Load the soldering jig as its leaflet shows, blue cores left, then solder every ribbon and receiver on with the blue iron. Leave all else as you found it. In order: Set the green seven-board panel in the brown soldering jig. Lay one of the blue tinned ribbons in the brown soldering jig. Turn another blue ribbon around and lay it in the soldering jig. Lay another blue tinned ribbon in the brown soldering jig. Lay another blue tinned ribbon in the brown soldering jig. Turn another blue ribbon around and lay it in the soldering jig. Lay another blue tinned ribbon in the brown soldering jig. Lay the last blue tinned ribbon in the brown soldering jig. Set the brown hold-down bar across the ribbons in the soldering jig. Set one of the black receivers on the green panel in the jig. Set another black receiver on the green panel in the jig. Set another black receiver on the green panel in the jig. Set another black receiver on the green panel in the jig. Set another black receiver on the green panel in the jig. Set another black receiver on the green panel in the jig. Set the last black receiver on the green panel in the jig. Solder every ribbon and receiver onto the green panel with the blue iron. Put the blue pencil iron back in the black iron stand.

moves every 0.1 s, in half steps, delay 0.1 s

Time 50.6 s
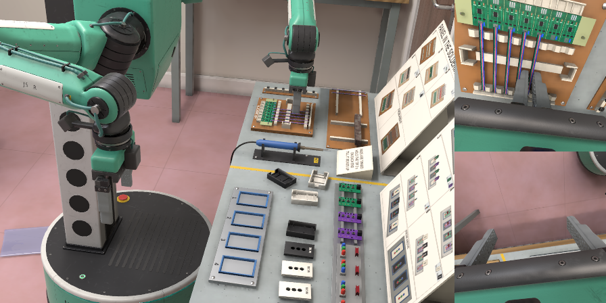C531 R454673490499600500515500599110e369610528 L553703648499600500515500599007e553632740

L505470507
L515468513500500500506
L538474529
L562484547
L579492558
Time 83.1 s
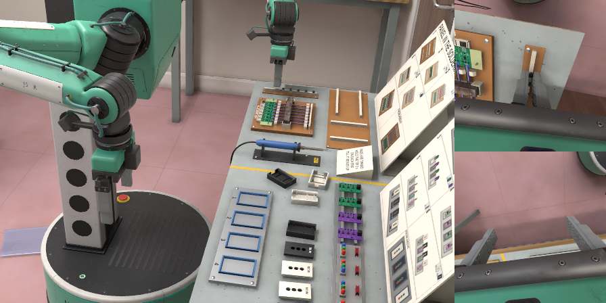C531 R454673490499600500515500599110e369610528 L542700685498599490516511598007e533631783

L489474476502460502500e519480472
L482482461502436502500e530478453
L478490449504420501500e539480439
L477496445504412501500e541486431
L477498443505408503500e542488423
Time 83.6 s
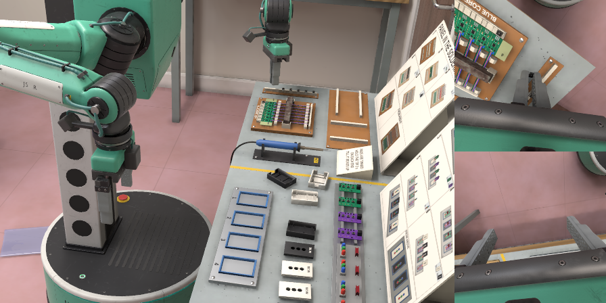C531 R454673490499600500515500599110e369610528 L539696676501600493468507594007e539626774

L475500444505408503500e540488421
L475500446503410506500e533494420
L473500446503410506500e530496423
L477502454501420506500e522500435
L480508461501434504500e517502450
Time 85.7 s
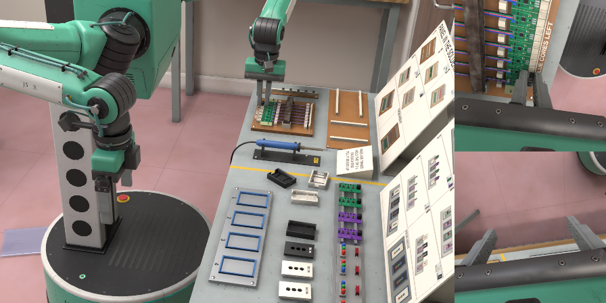C531 R454673490499600500515500599110e369610528 L531702657499600500401499516013e551627746

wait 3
L498492502
L498482502
L501472506500506500500
L504468511500516498500
L513476526499540496500
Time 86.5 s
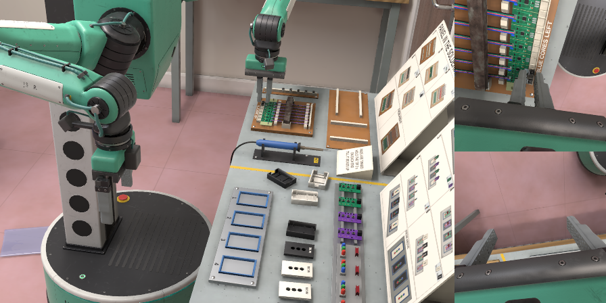C531 R454673490499600500515500599110e369610528 L531699657499600500401499517013e551626747

L524486540499562494500
L531494553497578494500
L533498557497586494500e472500575
L534500559497590494500
L533498555495590497500
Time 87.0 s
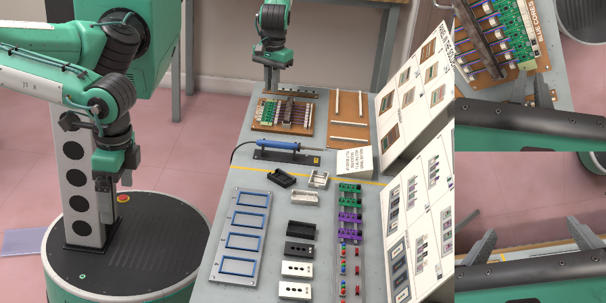C531 R454673490499600500515500599110e369610528 L538696669503600496432505573013e544625764

L532498557495590497500
L532500557495588497500
L526504550496578499500
L522510539496564501500e475506538
L513516526498542498500e485506519
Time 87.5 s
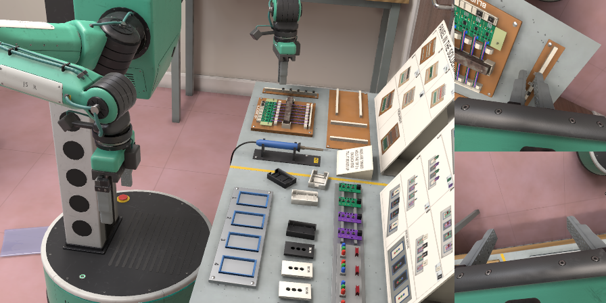C531 R454673490499600500515500599110e369610528 L546697682499599490500510599013e535629780

L505518515500522498500
L501514506
L500510502
L498504500500500500500
hold
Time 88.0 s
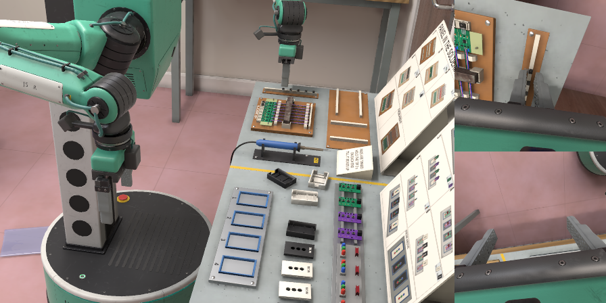C531 R454673490499600500515500599110e369610528 L548700685498599490515511598013e534630781

hold
hold
L500500500500504500500
L498502500500506500500
L498506500
L498510502500502500500
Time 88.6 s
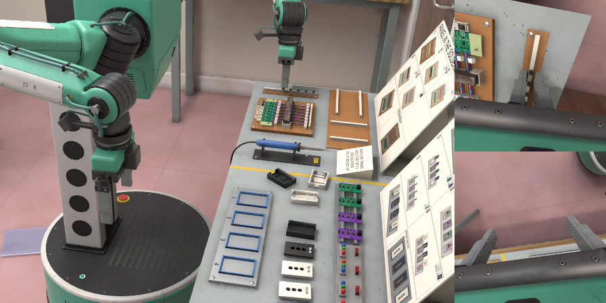C531 R454673490499600500515500599110e369610528 L548701685497599490517511598013e534631781

L498510502
L498506502
hold
hold
hold
L498500502500500500495
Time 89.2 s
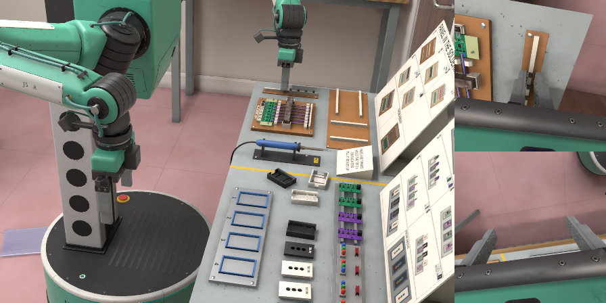C531 R454673490499600500515500599110e369610528 L548703685497599490518511598013e535632781

hold
hold
L498498500500500500497
hold
L500498502
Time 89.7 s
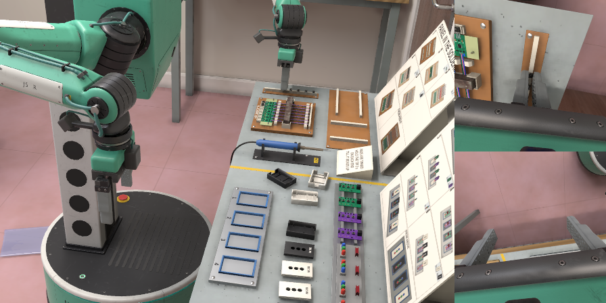C531 R454673490499600500515500599110e369610528 L548703685497599490518510598007e535632781

hold
hold
hold
L498490500
L498482500
L495472497500492500500
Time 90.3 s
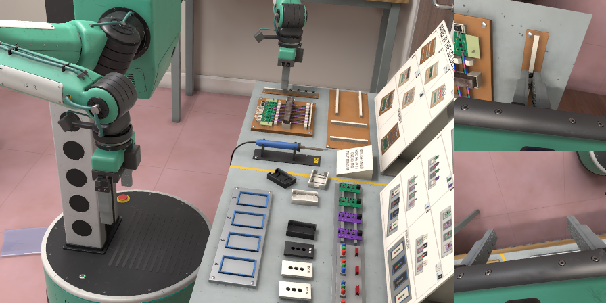C531 R454673490499600500515500599110e369610528 L548701685497599490518510598007e535631781

L492470489500482500500
L484474472502460500500
L475484456504438499500e530480455
L469492445504420501500e538480435
L466498439504412501500e541484429
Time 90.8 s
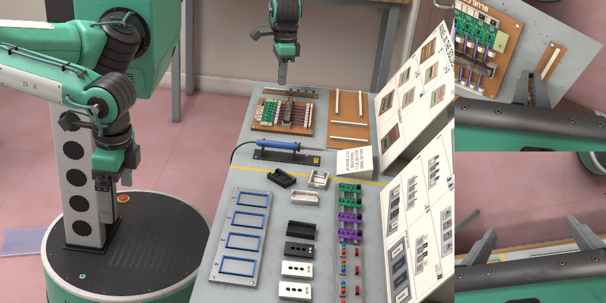C531 R454673490499600500515500599110e369610528 L544696678500600492483508598007e538628775

L463500438505408503500e542488421
L461498438505408503500e540490411
L461498438503406506500e534492412
L461500438501410506500e528496415
L467504447501420506500e521498431
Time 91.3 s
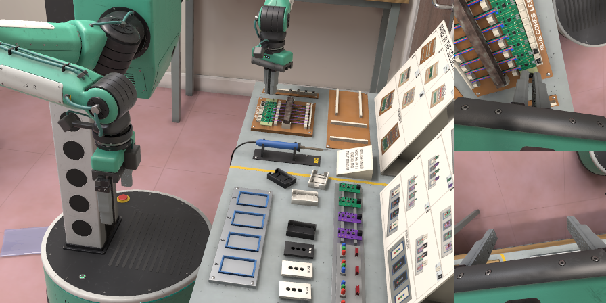C531 R454673490499600500515500599110e369609528 L535696661501600499416502554007e548624754

L474506458501436504500
L482514473500458502500
L489516486500478502500
L495516497
L498510500
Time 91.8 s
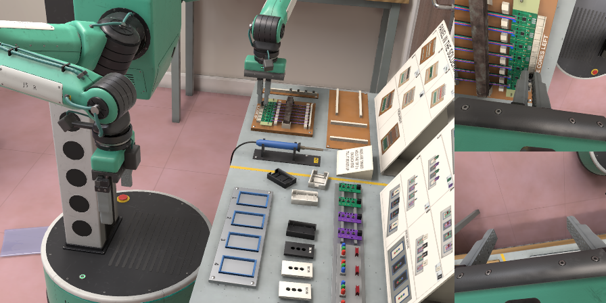C531 R454673490499600500515500599110e369610528 L530700652499600501401499515007e552626741

hold
hold
hold
L498504502
L498508502
L498510502
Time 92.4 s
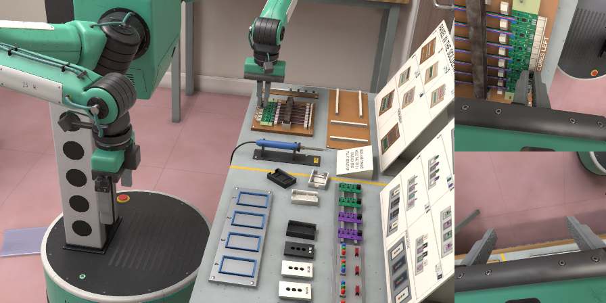C531 R454673490499600500515500599110e369610528 L530701652499600500401499516007e552627741

L500506502
hold
hold
hold
L498498502498500498506
hold
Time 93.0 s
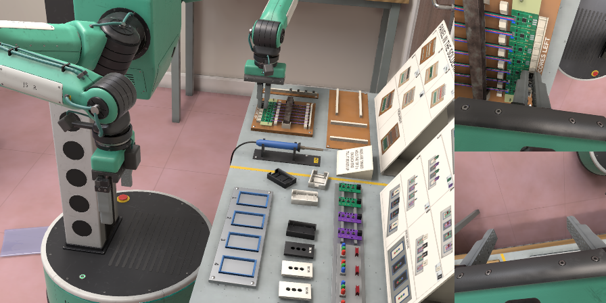C531 R454673490499600500515500599110e369610528 L530702652499600500401499516009e552627741

hold
hold
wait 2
L498490502
L498482502
L501472506500506500500
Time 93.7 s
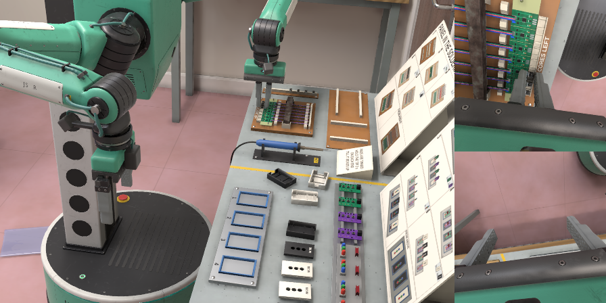C531 R454673490499600500515500599110e369610528 L530700653500600499401500516013e552626741

L507470513500516498500
L520476531499540496500
L532486547499562496500
L542496559499578494500
L545500563497586494500e473504581
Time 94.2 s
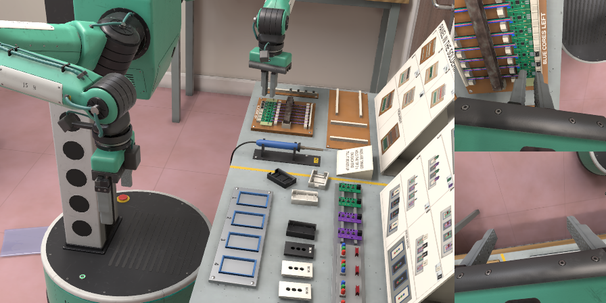C531 R454673490499600500515500599110e369610528 L535696659501600498412502548013e550624749

L545500565497590494500e467502584
L545498565495592495500
L545498565495590497500
L545498563495588497500
L537504556496578499500
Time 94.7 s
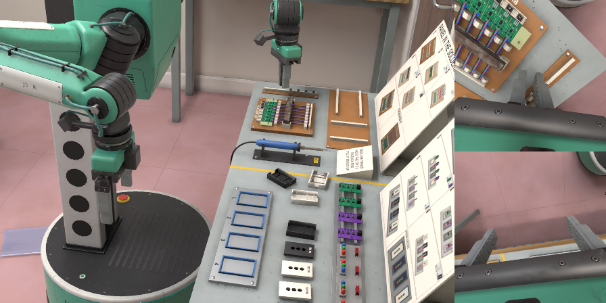C531 R454673490499600500515500599110e369610528 L549696677501600491482509598013e539628774

L529510543498562498500
L518516529498542498500e486510521
L509520517500522500500e494506511
L502516508500508500500
L500510502
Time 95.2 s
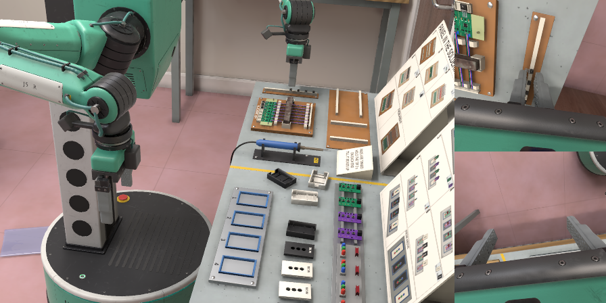C531 R454673490499600500515500599110e369610528 L553700684497599489515511598013e535630780

hold
hold
hold
L498506502
L498512500500498500500
L500512500
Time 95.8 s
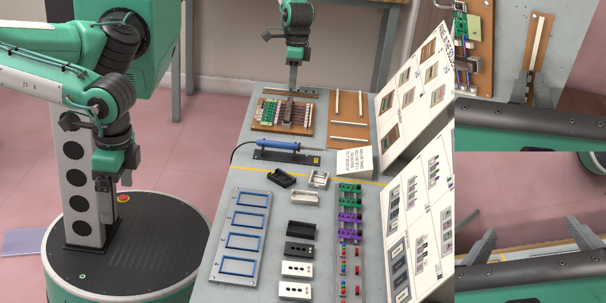C531 R454673490499600500515500599110e369610528 L553702684497599489515511598013e535631780

L500508500
hold
L498500502
hold
hold
L498498502500500500495
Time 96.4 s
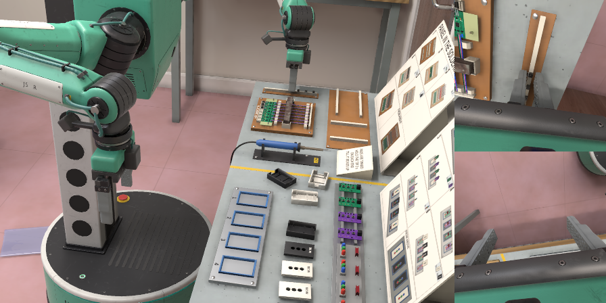C531 R454673490499600500515500599110e369610528 L554703684497599489514511598013e536632779

hold
hold
L498500500500500500497
hold
hold
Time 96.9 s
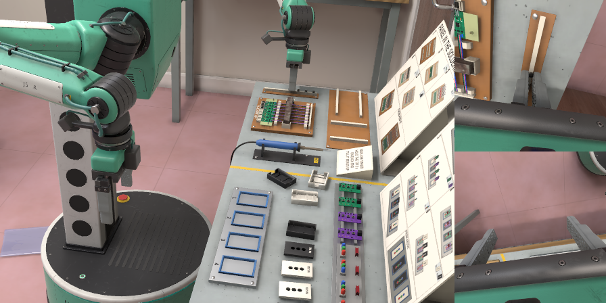C531 R454673490499600500515500599110e369610528 L554703684497599490514511598007e536632779

hold
L498490502
L498482500500498498500
L495472497500492498500
L489470488500484500500
L480472469502462502500
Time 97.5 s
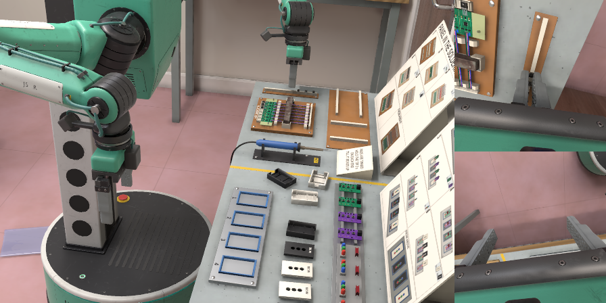C531 R454673490499600500515500599110e369610528 L553698683498599490508510599007e536630779

L466480452504438501500e531478449
L457490439504422501500e538476433
L452496432504414501500e541478421
L449498428505410503500
L447500429505408503500
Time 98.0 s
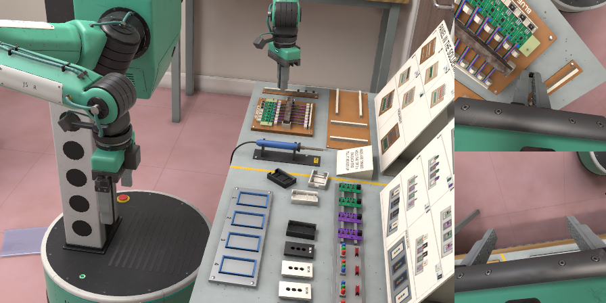C531 R454673490499600500515500599110e369610528 L542696667503600496444505583007e546625761

L450498430503408506500
L450500432501414506500e527494409
L456504441501424506500e521496420
L465508454501438504500e514500436
L476514472500460502500
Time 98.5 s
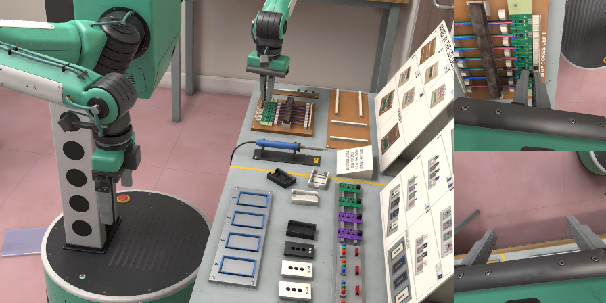C531 R454673490499600500515500599110e369609528 L531697650500600500403500525007e552624739

L487516486498478502500
L495514495498492500500
L498510500
hold
L498500502500500500500
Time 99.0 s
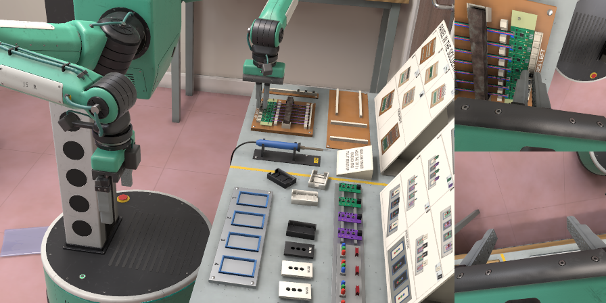C531 R454673490499600500515500599110e369610528 L529700648500600500401500516007e553626736

hold
hold
L500504502
L500508502
L498510502
L498506502
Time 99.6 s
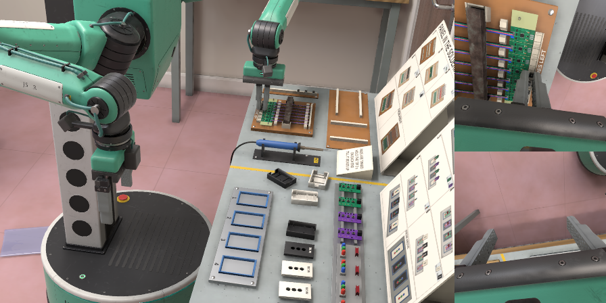C531 R454673490499600500515500599110e369610528 L529702648499600500401499516007e553627736

hold
hold
L498500502500500500506
hold
hold
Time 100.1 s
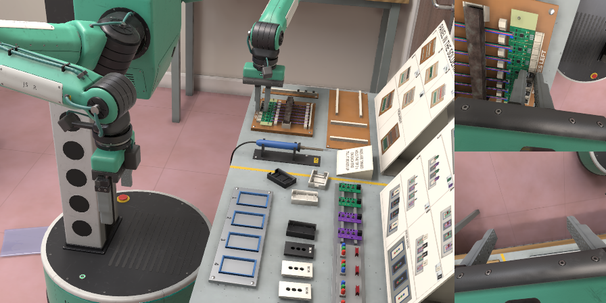C531 R454673490499600500515500599110e369610528 L529702648499600500401499516013e553627736

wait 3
L498490502
L498480502
L503472507500506500500
L511470514500516498500
L527478531499538496500
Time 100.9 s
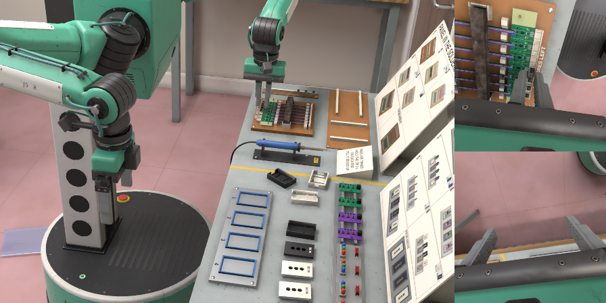C531 R454673490499600500515500599110e369610528 L530698649499600500402499519013e553625737

L541488551497562496500
L551496565497578494500
L559498572497586494500e473504589
L561498572497590494500e468504588
L559498570495590495500e464510587
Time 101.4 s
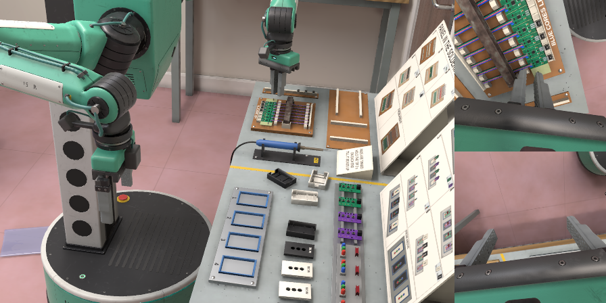C531 R454673490499600500515500599110e369610528 L544696665502600496438505578013e546625759

L557498570495590497500
L557500570495588497500
L551504561496578499500
L538510550496562499500
L523516532498540498500
